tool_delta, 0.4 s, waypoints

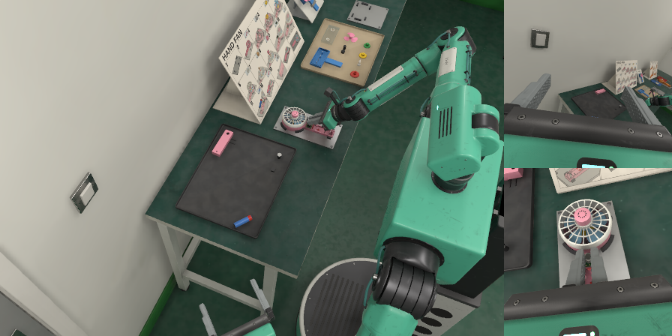R 242 1473 1165, -66 70 28, 39 -1 92, 10. L -37 1050 342, -41 7 91, 90 -13 41, 110. Base. Camera 1526, 1 84 54, 100 -1 0

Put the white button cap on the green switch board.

R494500507500500500498 L500500500 B500500500
